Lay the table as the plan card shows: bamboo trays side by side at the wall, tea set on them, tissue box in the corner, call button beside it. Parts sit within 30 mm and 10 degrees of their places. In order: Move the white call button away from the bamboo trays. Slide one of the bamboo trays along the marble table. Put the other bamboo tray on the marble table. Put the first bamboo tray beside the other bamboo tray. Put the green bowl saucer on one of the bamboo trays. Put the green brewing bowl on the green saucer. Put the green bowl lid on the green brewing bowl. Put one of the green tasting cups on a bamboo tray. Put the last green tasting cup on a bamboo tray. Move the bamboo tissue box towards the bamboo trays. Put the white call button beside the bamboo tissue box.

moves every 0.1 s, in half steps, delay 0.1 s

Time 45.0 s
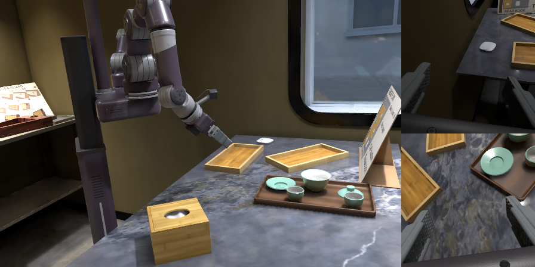C515 R510580505557571541545515412094e469473497 L471568688594531489479531407094e417482703

hold
L500500500502500501500
L502506504508500507500
L505518508519502516500
L507528511531506525500
L506536517542508534500
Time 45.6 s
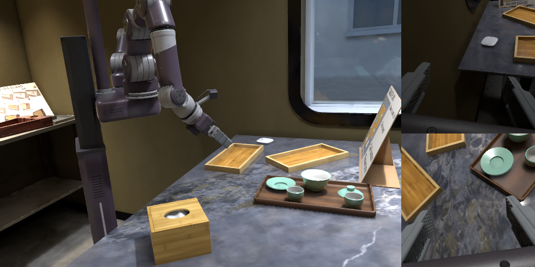C515 R510581505557571541545515412094e469473497 L472571689592539492476538411094e421479701

L504538525549510543500
L495536536553508552500
L483526548553506557500
L473510558546498560500
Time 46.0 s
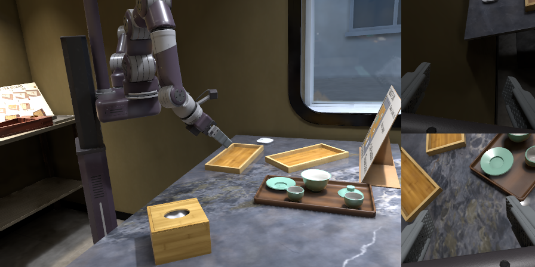C515 R510581505557571541545515412094e469473497 L473579695574567506455556431094e430470690

L466492566535488558500
L463472562522474553500
L469454549510464543500
L481440524496458530500
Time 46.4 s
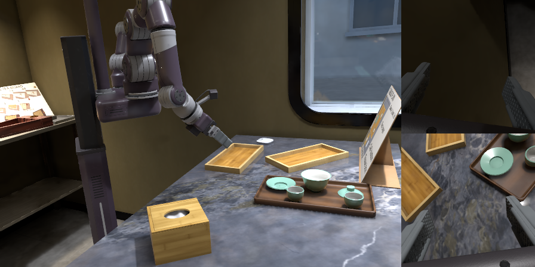C515 R510581505557571541545515412094e469473497 L466576708542586530441550437094e433458675

Re501500498 L501430491483456518500e481454417
L523428458472462504500e477458421
L544424429463470492500e471464432
Re501500498 L564420410456478481500e468470440
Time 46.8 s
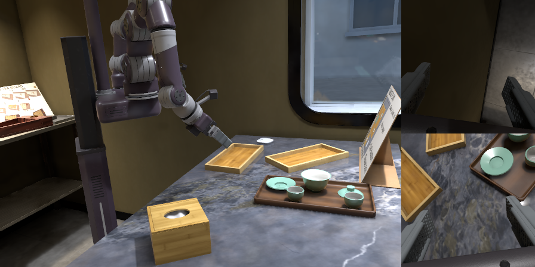C515 R510581505557571541545515412094e469473497 L469560701525594523460532414094e428449659

L581414397452488474500
L584410396454496471500
L576410403458502468500
L564414415464504470500
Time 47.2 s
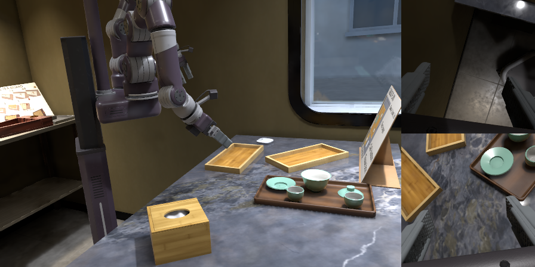C515 R510581505557571541545515412094e469473497 L485542679542591495468510406094e421444649

L551426433471506474500
L534444455480506479500
L518470478488502488500
L506488494
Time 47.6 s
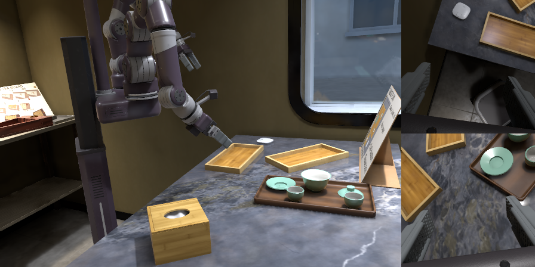C515 R510581505557571541545515412094e469473497 L493531668553583482465501406094e418443645

hold
L498500503498500499500
hold
R499494506
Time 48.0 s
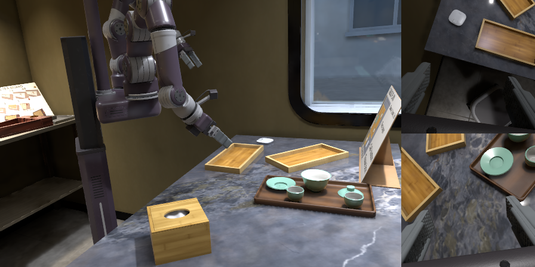C515 R510581505557571541545515412094e469473497 L493530668554582480466500406094e418443645

R502486524498496499500
R506476545496490500500
R509462568496484500500
R513450584495480501500
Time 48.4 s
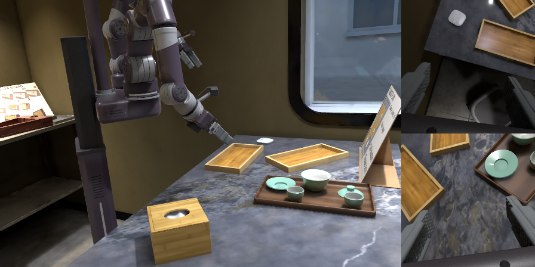C515 R511577511555572542549513414094e471467504 L493530668554582480466500406094e418443645

R513444591493480500500
R515442592494478499500
R514440594494478499500
R515440592496478500500
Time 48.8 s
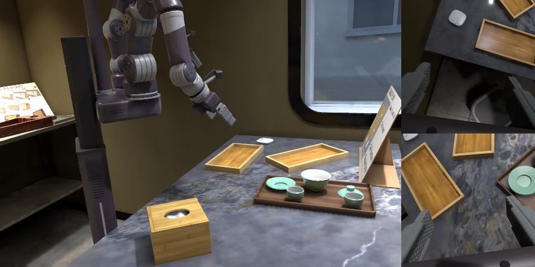C515 R515566530548575546561509422094e472456521 L493530668554582480466500406094e418443645

R515440592496478500500
R515442592496478500500
R514440594494478499500
R513440591494478499500
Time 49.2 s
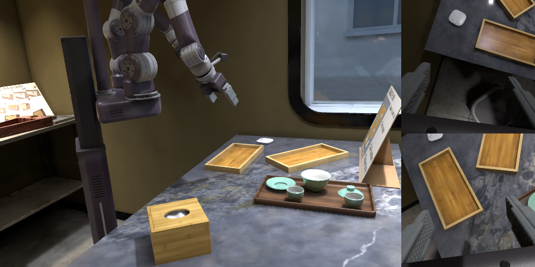C515 R519554549540577549573505431094e466447538 L493530668554582480466500406094e418443645

R513440591496478500500
R513440591496478500500
R514442590496478500500
R515442585496480500500
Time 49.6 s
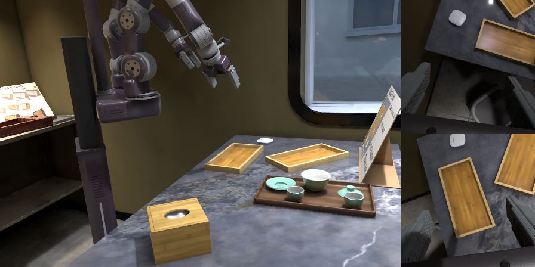C515 R522542568533580550582502443094e459443547 L493530668554582480466500406094e418443645

R513448577496482500500
R509456563498484499500
R506468545498488499500
R504480528500492500500
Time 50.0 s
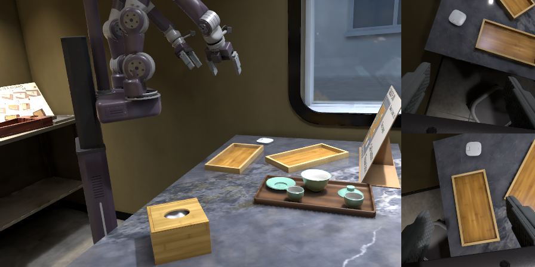C515 R525533583527582551589500453094e456442550 L493530668554582480466500406094e418443645

R504490514
hold
hold
hold
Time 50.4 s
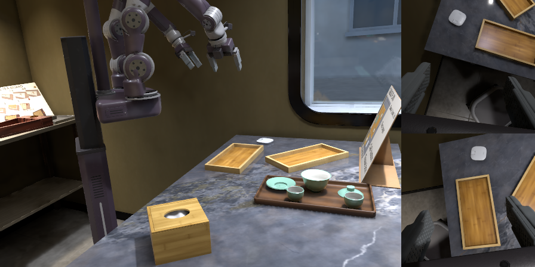C515 R526531585525582552590500456094e457442551 L493530668554582480466500406094e418443645

R497498501
hold
R498498499 B501501495
B503504485
B506509471
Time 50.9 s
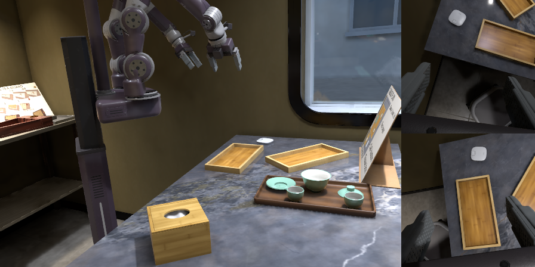C515 R526531585526582551589500455094e456442551 L494530668554582480465500406094e419443646

B510513457
B513516445
B515518436
B516519430
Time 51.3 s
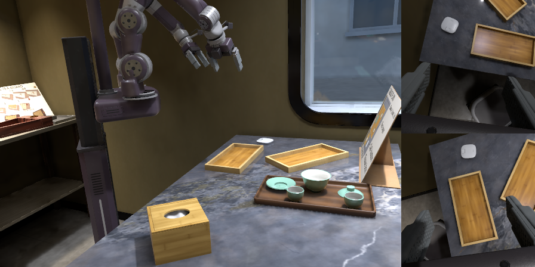C515 R527531576533582547582500443094e453442552 L506530663550582473452500412094e430443651

B517520426
B517521423
B517521425
B516520429
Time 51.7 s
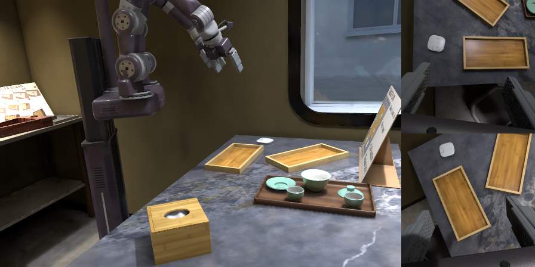C515 R525531562542582539568500426094e448442555 L524530651543582462434500425094e448443656

B514518437
B512515446
B510512458
B506508472
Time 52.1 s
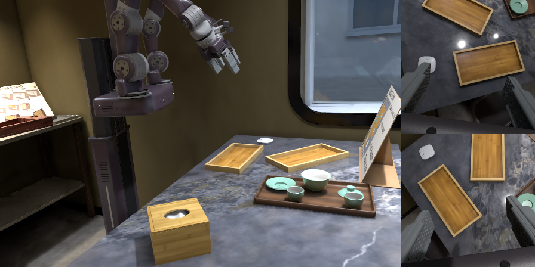C515 R522531551548582531554500416094e445442557 L537530639536582455422500437094e461443658

B503504486
hold
hold
hold
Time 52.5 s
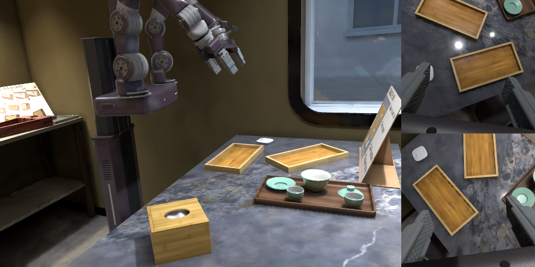C515 R521531549550582529551500414094e444442558 L539530636534582454420500440094e463443658

hold
hold
L508520507500498500500
L516544509500496500500
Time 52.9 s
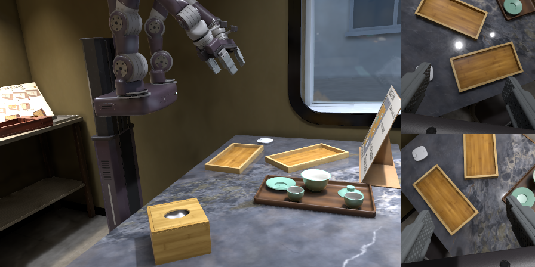C515 R521531549550582529551500414094e444442558 L539531636534582454420500440094e465443658

L527568513500494500500
L535586519500494500500
L540596523500492500500
L540600523501492498500
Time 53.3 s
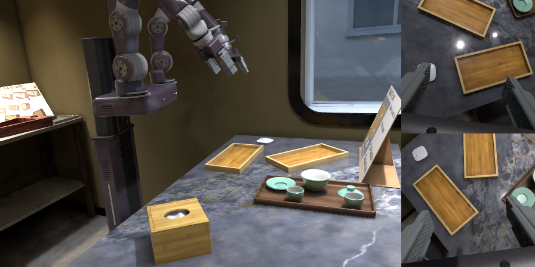C515 R521531549550582529551500414094e444442558 L547549640535582455423499437094e480450660

L540600523501492498500
L539600525499490497500
L539598525499490497500
L540598523501490498500
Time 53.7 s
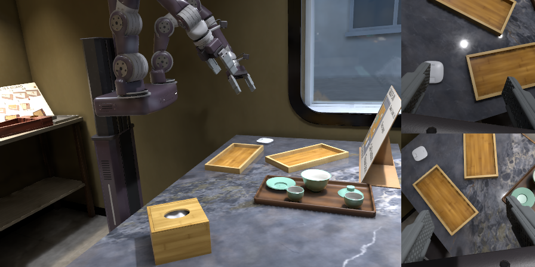C515 R521531549550582529551500414094e444442558 L554568644538582457426499433094e497465664

L540598523501490498500
L540598523501492498500
L540598523501492498500
L538596522502490497500
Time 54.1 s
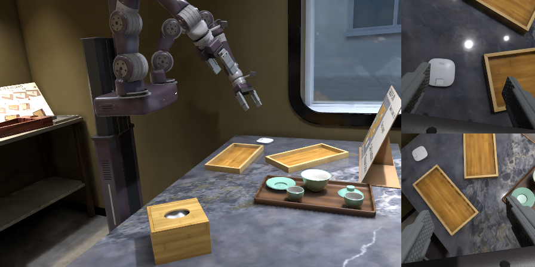C515 R521531549550582529551500414094e444442558 L564592649540582460430498429094e510483667

L534586520502492497500
L528574519501494498500
L523554516501494498500
L517534510
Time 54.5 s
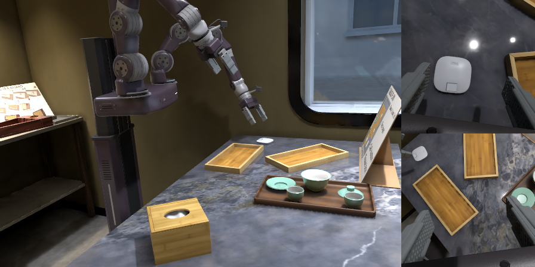C515 R521531549550582529551500414094e444442558 L570608652541582461433499426094e516499669

L509516505
hold
hold
L498496499500498500500
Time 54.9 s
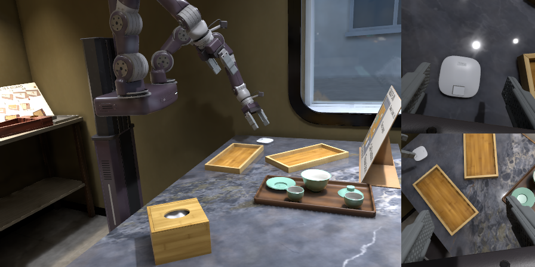C515 R521531549550582529551500414094e444442558 L572611653542582462434500425094e517501669

hold
L500502500
L504520500
L509540501500498500500
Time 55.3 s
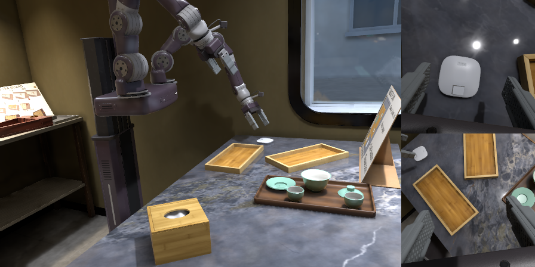C515 R521531549550582529551500414094e444442558 L572612653543582463434500424094e517503669

L512552500
L513554498501498498500
L511546497
L509534496
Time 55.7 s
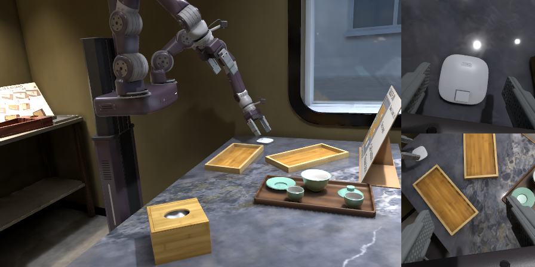C515 R521531549550582529551500414094e444442558 L575624653543582463435500424094e520514669

L505528496
L503524495
L502514497
hold
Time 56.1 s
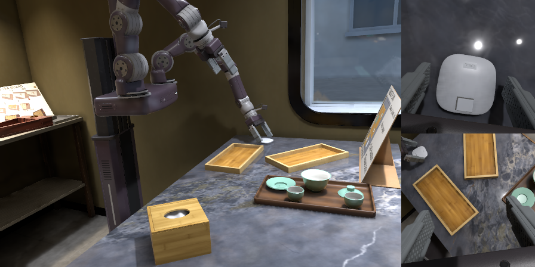C515 R521531549550582529551500414094e444442558 L576629652543582463435500424094e520520668

hold
hold
hold
L498498499500500500475
hold
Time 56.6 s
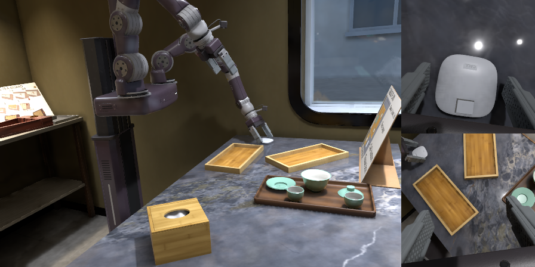C515 R521531549550582529551500414094e444442558 L576629652543582463435500424094e520520668

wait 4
L497498501500500500490
hold
L497496501
hold
hold
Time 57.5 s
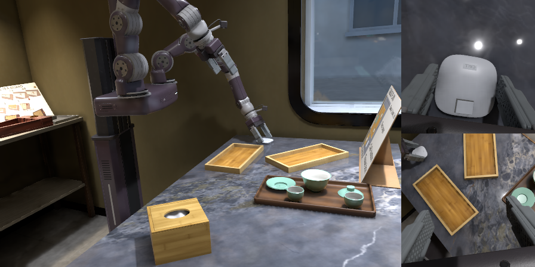C515 R521531549550582529551500414094e444442558 L576629652543582463435500424076e520519668

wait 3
L497484501
L497468498500498500500
L489454491500496500500
L476452481500492500500
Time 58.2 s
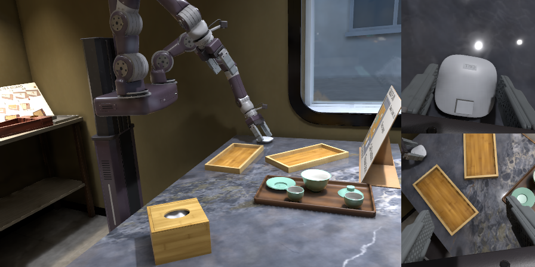C515 R521531549550582529551500414094e444442558 L576625652544582464436500423076e519514668

L456462465500484500500
L439480450500478500500
L437490449500478500500
L445492456500480500500
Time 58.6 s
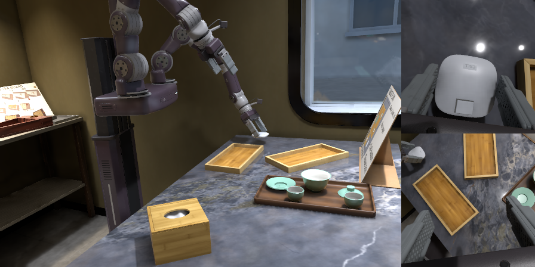C515 R521531549549582529551500414094e444442558 L566619644548582470446500416076e510507659

L460494469500486500500
L472498481500490500500
L484498491
hold
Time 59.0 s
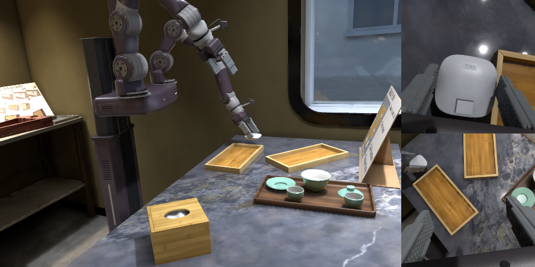C515 R521531549550582529551500414094e444442558 L558618638551582475455501411076e504505654

hold
L500498500
hold
hold
B499498496
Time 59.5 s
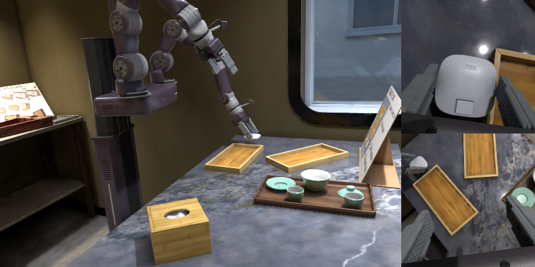C515 R521531549550582529551500414094e444442558 L558618638551582475455500411076e504505654

B495491486
B489481472
B483471458
B479463445
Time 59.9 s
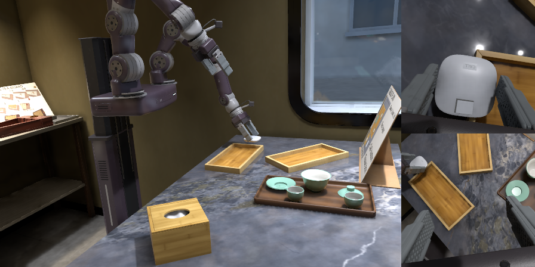C515 R511531537551582525544500410094e434441551 L555618623548582471448500414076e502505642

B475456435
B471452428
B469450425
B470452426
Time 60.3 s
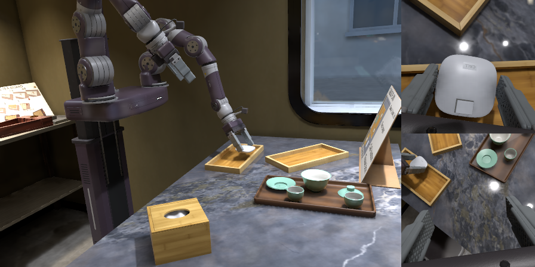C515 R472531500556582513522500403094e405441534 L534618574541582461430500428076e490505610

B472454429
B475458436
B478463444
B483471457
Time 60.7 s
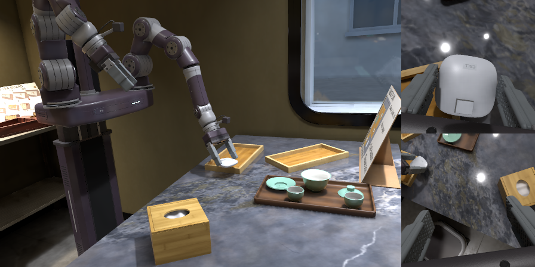C515 R440531481558582504506500400094e376442525 L514618544534582455419501441076e473505583

B489481471
B495491486
hold
L505502503499500502500
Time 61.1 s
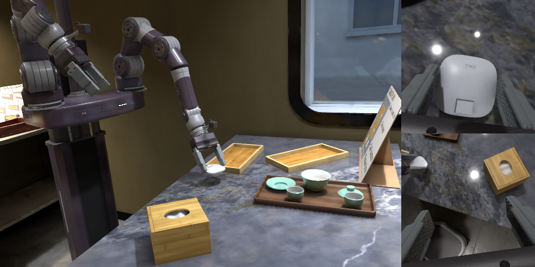C515 R429531477558582500501500400094e367442523 L506618535531582453416500445076e468505576

hold
hold
hold
hold
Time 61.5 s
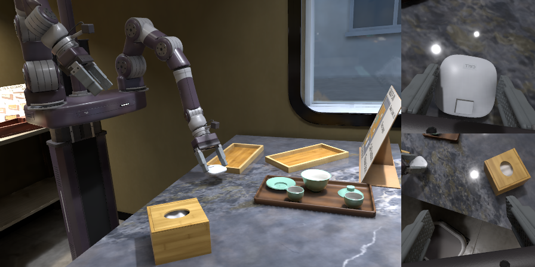C515 R429531477558582501501500400094e367442523 L506618535531582453416500445076e468505576

hold
L499498502
L499498502
hold
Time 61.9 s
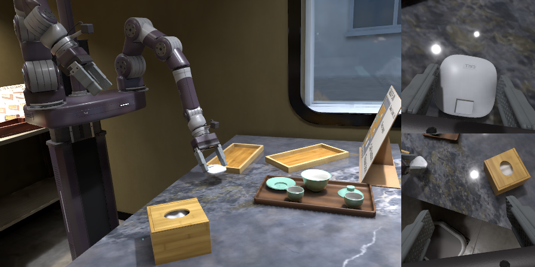C515 R430531477558582501501500400094e367442523 L506618535531582453416500445076e468505576

L498504499
L499518497
L500530496
L500532496
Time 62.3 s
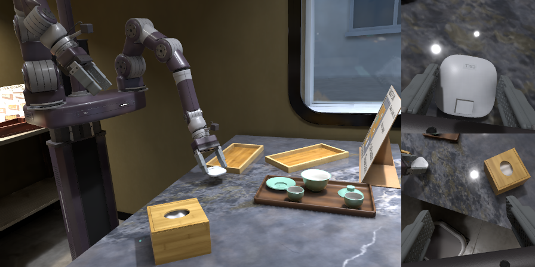C515 R430531477558582501501500400094e367442523 L506623534531582453416500445076e469509575

L500528496
L499522497
L498518499
L497514501
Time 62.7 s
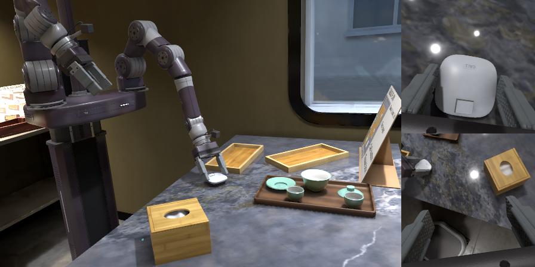C515 R430531477558582500501500400094e367442523 L507627534531582453416500445076e469514574

L499512502
hold
L500500500500500500511
hold
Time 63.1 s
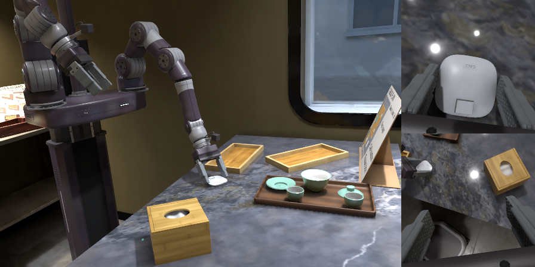C515 R430531477558582501501500400094e367442523 L507629534531582453416500445086e470516574

hold
hold
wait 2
L496482507
L492466509
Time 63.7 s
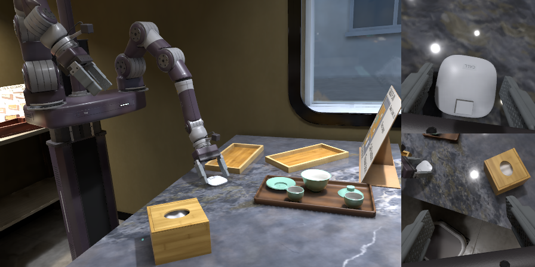C515 R430531477558582501501500400094e367442523 L506627534531582453416500445087e469515574

L488456509
L482454510500504500475
L471450506500510500500
L459448503498516499468
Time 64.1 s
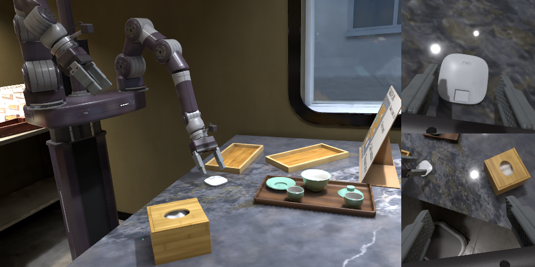C515 R430531477558582501501500400094e367442523 L503618536530582452415500448062e467505576

L454448499498518499500
L456456500499518502492
L466466499499514502500
L478476498500510500500
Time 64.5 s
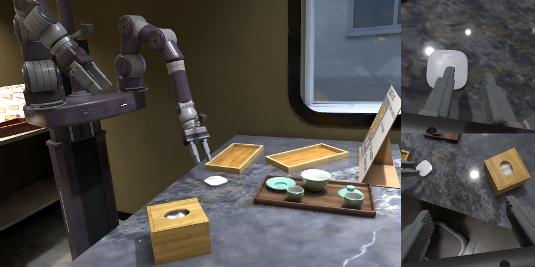C515 R430531477558582501501500400094e367442523 L494609536524582448409500458036e463496578

L487488499500506500500
hold
hold
hold
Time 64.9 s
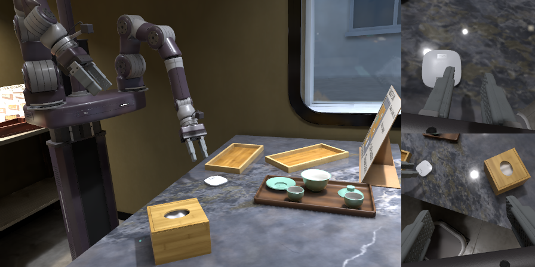C515 R430531477558582501501500400094e367442523 L493608536523582447408500460036e462495578

B501502500
B503510500
B507520500
B511531501
B514541501
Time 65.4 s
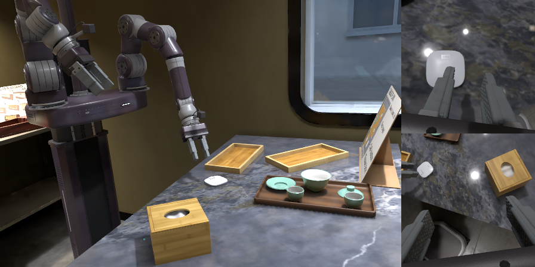C515 R434531479558581501501500400094e374442527 L497607538523582448408501460036e469495582

B517549501
B519555501
B521560501
L497498501 B522564501
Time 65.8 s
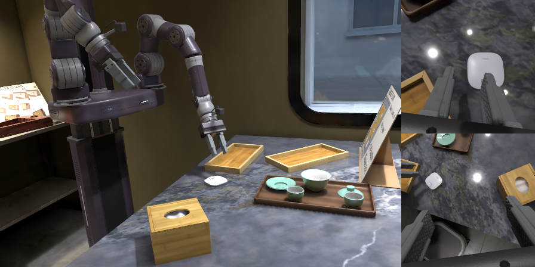C515 R455531491558582501501500400094e396442539 L518608550523582448408500460036e490495594

B522564501
B522564501
B521561501
B519556501
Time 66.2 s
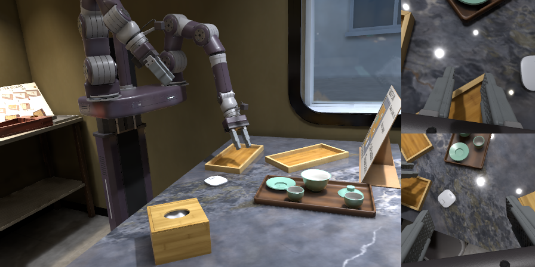C515 R480531505557582501501500400094e421442553 L543608565523582448408500460036e515495609

B517549501
B515542501
B512533501
B508523501
